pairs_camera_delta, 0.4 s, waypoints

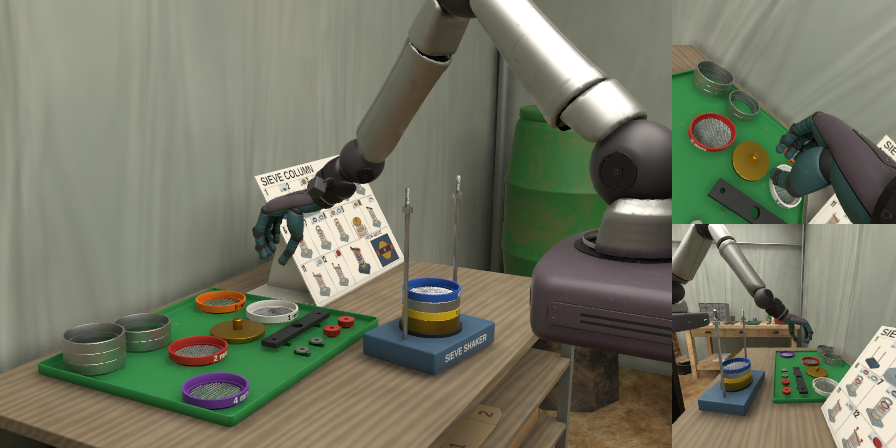R -109 54 1447, -22 93 31, -89 -32 32, 20, tips 15 29 124, 21 64 125, 4 64 125, -13 65 121, -28 67 110. Base. Camera 551, 0 -97 -23

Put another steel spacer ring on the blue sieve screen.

position x=-151 y=+73 z=-9 rotation rx=+0.5 ry=+1.3 rz=+1.0 thumb thumb_x=+0 thumb_y=+0 thumb_z=+0 index index_x=+0 index_y=+0 index_z=+0 middle middle_x=+0 middle_y=+0 middle_z=+0 ring ring_x=+0 ring_y=+0 ring_z=+0 little little_x=+0 little_y=+0 little_z=+0 | base forward=+0 left=+0 turn_left=+0.0
